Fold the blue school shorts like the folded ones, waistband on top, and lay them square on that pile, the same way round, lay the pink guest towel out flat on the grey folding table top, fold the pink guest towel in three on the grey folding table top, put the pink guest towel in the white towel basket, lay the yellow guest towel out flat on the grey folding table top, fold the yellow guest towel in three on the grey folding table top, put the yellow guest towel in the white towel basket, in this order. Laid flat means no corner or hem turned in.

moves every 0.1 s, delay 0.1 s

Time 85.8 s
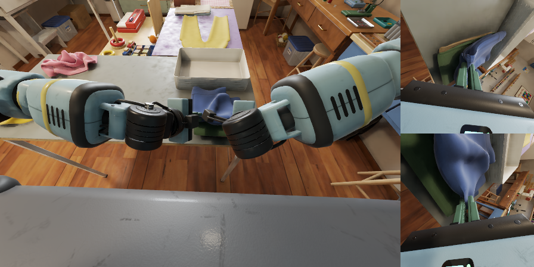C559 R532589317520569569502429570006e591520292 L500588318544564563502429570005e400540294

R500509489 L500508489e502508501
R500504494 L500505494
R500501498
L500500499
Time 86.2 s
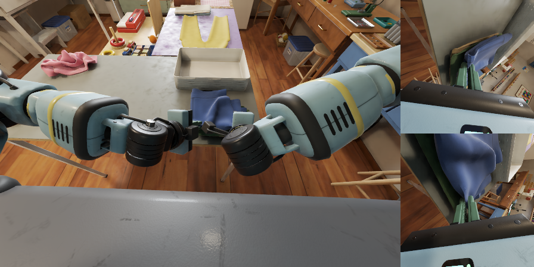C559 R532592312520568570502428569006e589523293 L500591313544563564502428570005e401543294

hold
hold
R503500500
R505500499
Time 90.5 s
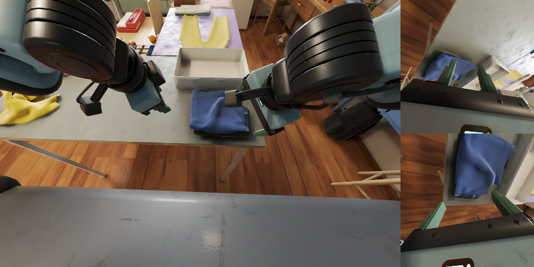C559 R532570307495592540457462582105e611509277 L474564315512589544453466581050e390521286

R496499503494483495500 L483490506494486497500
R495499503494483495500 L483490506495487497500
R494499503494483496500e495498503 L483490506495487497500
R494499503495483496500 L483491507495486497500
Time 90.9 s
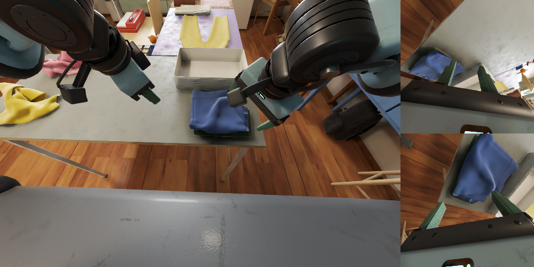C559 R531570309492595530435472571105e611510278 L466560317508592538436475573050e386520283

R493498503495483496500 L483492506495486497500
R493499503494484496500 L483493506495487497500
R492499503495484496500 L483494506495487498500
R492500503495485496500 L484494505495488498500e495495494
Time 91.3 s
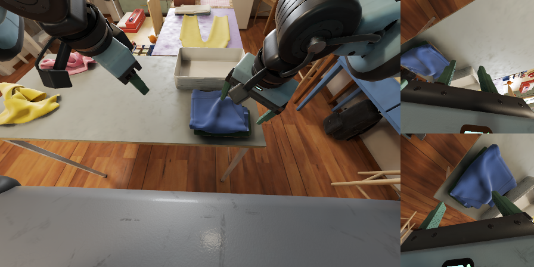C559 R528569310492598520418482554105e607510280 L459556320505594533421484559050e383520281

R492500503495485496500 L485494505495488497500
R492499504495486496500 L485495505495488497500
R492499504495486496500 L485497505495488498500
R492500503496487497500 L486498505496489498500
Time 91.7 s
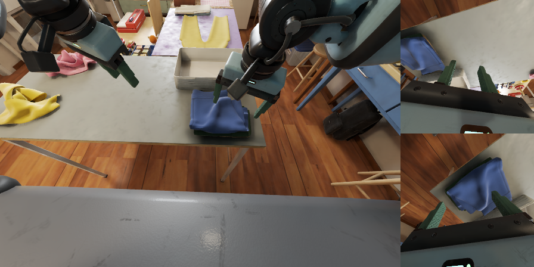C559 R524569311494599511407490535105e602511284 L452554322504596526411491545050e381519278

R493500503496488497500 L487498504496490498500
R493500503496488497500 L488498504496490498500
R493500502496489497500 L488498504497491498500
R493500502497490497500 L489499503497492498500
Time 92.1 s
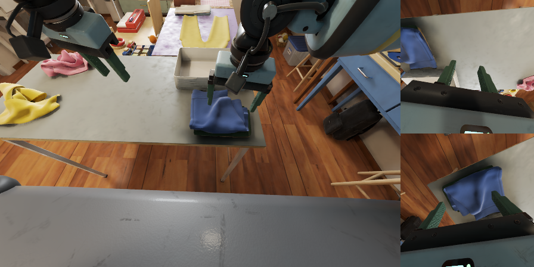C559 R521569313497600504401497517105e596512287 L446553324503598520405497530050e379519277

R494500502497491498500e488498504 L490500503497493498500
R496500502498494499500 L494500502498495499500
hold
R500500500
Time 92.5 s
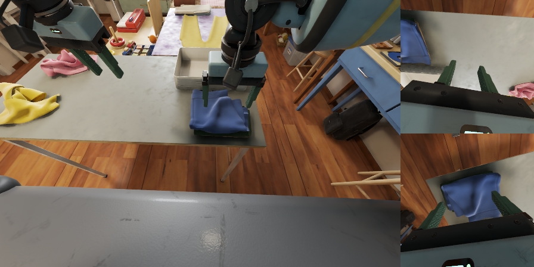C559 R518569313500600499400500504105e592512289 L442552325504598517402500520050e378520275

hold
R500503500
R498518499
R496534498501500500500
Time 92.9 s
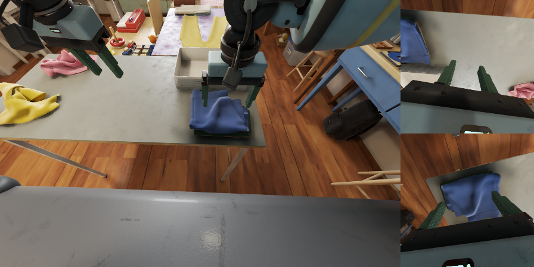C559 R518569313500600500400500504105e592512289 L442552325504598517402500520050e378520276

R495542498
R495539498
R497524499
hold
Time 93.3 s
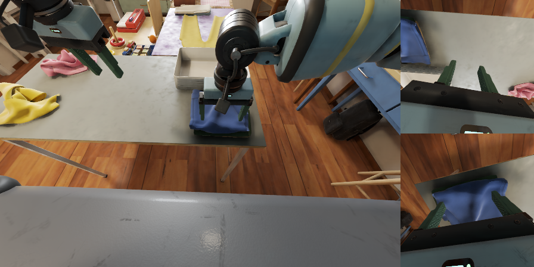C559 R516585313501600500400501504105e590520292 L442552325504598517402500520050e378520276

hold
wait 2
R500500500
R500502500
R500505500
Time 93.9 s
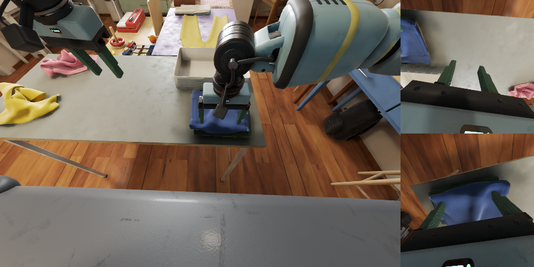C559 R516587313500600500400500504105e590521292 L442552325504598517402500520050e378520276

R500506500
R500506500e500499500
R500506500
R499506500
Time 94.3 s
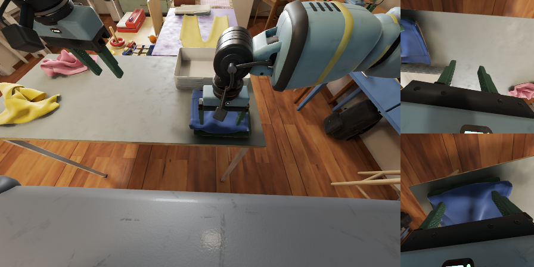C559 R516589313500600500400500504105e590522293 L442553325504598517402500520050e378520276

R500506499
R500505500
R500506500
R500506500
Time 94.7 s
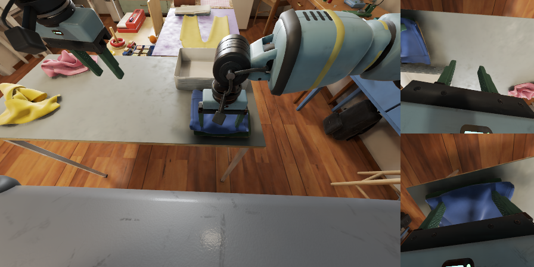C559 R516592313500600500400500504105e589523293 L442553325504598517402500520050e378520276

R500505500
R500506500
R500506500
R500506500
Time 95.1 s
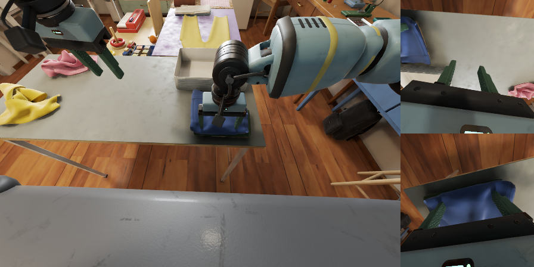C559 R516595313500600500400500504105e589525293 L442553325504598517402500520050e378520276

R500500500
hold
R500500501500500500500
hold
